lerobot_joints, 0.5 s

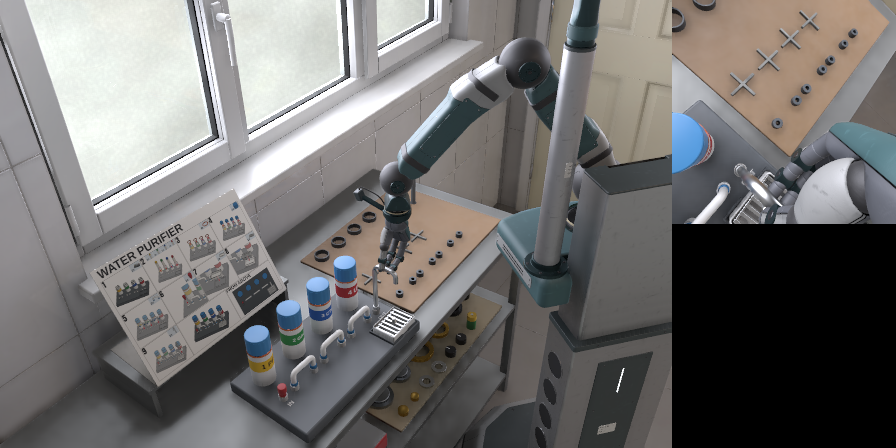R joints -77 28 113 39 129, 149 469 194, -37 47 -80, 50 -63 -60, 6, tips 16 37 125, 22 59 125, 5 58 125. Torso joints 695. Base. Camera -1021 770 1166, 81 -13 -57, -20 -98 -6
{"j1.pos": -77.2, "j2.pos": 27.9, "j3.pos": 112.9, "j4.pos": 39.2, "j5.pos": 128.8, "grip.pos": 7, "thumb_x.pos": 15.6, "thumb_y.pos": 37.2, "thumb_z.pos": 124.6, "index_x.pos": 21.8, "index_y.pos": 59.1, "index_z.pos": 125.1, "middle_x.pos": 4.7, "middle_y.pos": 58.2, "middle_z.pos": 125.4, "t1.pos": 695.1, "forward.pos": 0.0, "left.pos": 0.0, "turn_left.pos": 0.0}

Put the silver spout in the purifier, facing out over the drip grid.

{"j1.pos": -77.2, "j2.pos": 28.1, "j3.pos": 113.4, "j4.pos": 38.6, "j5.pos": 128.2, "grip.pos": 0, "thumb_x.pos": 15.4, "thumb_y.pos": 37.7, "thumb_z.pos": 124.7, "index_x.pos": 21.8, "index_y.pos": 59.4, "index_z.pos": 124.9, "middle_x.pos": 4.7, "middle_y.pos": 56.9, "middle_z.pos": 125.2, "t1.pos": 695.1, "forward.pos": 0.0, "left.pos": 0.0, "turn_left.pos": 0.0}
